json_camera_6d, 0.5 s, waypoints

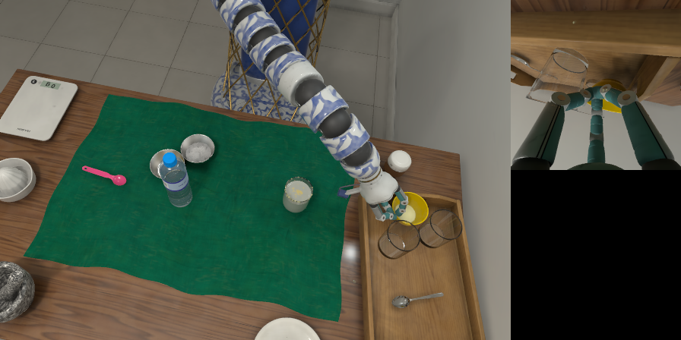R 359 111 994, 56 64 52, 58 -75 30, 0, tips 0 -7 145, 5 -4 143, -5 5 146. Camera 986, 5 -48 -88
{"arm": {"position": [0.359, 0.111, 0.994], "rotation": [-0.587, -0.132, 0.798, 0.582, -0.754, 0.303], "gripper": 0.000, "thumb": [0.000, -0.007, 0.145], "index": [0.005, -0.004, 0.143], "middle": [-0.005, 0.005, 0.146]}}

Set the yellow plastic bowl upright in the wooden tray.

{"arm": {"position": [0.357, 0.126, 1.014], "rotation": [-0.587, -0.132, 0.799, 0.584, -0.753, 0.304], "gripper": 0.008, "thumb": [0.000, 0.007, 0.136], "index": [-0.011, -0.007, 0.133], "middle": [0.010, -0.012, 0.132]}}
